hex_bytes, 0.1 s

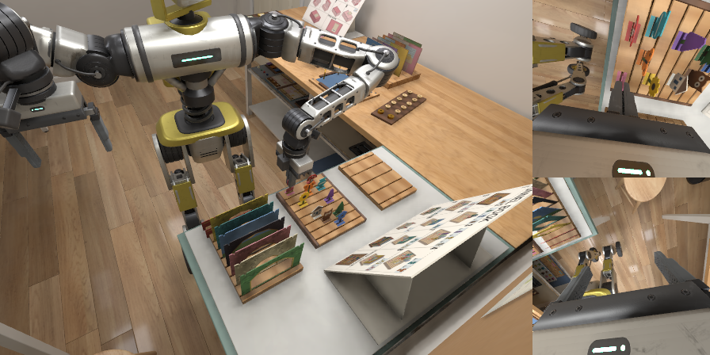R -352 360 392, 0 100 0, -92 0 -38, 110. L 85 623 562, 0 100 0, 50 0 -87, 1. Base. Camera 700, 1 73 68, 100 -2 0

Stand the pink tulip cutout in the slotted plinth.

8008008008008008000007FF801814800800800FFF800800800
